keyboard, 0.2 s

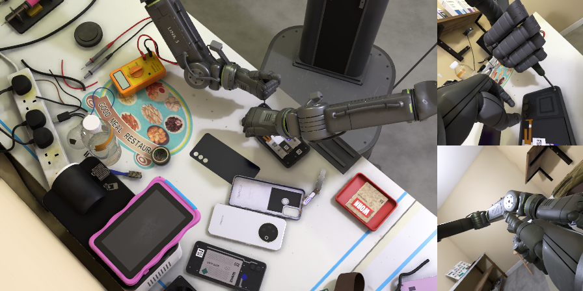R 115 1250 706, 94 -8 34, 33 -15 -93, 0, tips 59 78 67, 19 36 49, 5 34 43, -10 33 39, -23 30 41. L 44 1342 611, -19 98 7, 92 21 -33, 6, tips 12 -26 105, 13 -52 105, 5 -37 62, -8 -34 56, -18 -33 50. Base. Camera 1380, -3 92 39, 100 3 0

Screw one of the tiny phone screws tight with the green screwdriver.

R> d1 f1 s1 e2
